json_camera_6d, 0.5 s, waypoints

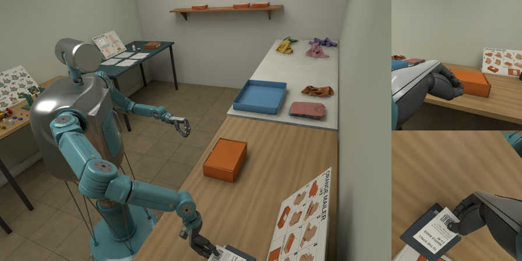R 60 432 878, 77 63 -4, -43 57 70, 19, tips 16 30 124, 21 63 125, 4 64 125. L -59 24 1409, 33 89 -32, -92 38 11, 0, tips 15 -41 124, 21 -51 125, 4 -49 125. Base. Camera 1686, -9 -83 -55
{"right": {"position": [0.060, 0.432, 0.878], "rotation": [-0.464, 0.526, -0.713, -0.432, 0.568, 0.700], "gripper": 0.019, "thumb": [0.016, 0.030, 0.124], "index": [0.021, 0.063, 0.125], "middle": [0.004, 0.064, 0.125]}, "left": {"position": [-0.059, 0.024, 1.409], "rotation": [-0.224, -0.258, -0.940, -0.917, 0.381, 0.114], "gripper": 0.000, "thumb": [0.015, -0.041, 0.124], "index": [0.021, -0.051, 0.125], "middle": [0.004, -0.049, 0.125]}, "base": [0.000, 0.000, 0.000]}

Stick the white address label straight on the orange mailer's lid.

{"right": {"position": [0.060, 0.432, 0.878], "rotation": [-0.464, 0.526, -0.713, -0.432, 0.568, 0.700], "gripper": 0.002, "thumb": [0.015, 0.038, 0.124], "index": [0.021, 0.053, 0.126], "middle": [0.004, 0.055, 0.125]}, "left": {"position": [-0.059, 0.024, 1.409], "rotation": [-0.224, -0.257, -0.940, -0.917, 0.381, 0.114], "gripper": 0.000, "thumb": [0.015, -0.044, 0.123], "index": [0.021, -0.048, 0.124], "middle": [0.004, -0.049, 0.124]}, "base": [0.000, 0.000, 0.000]}
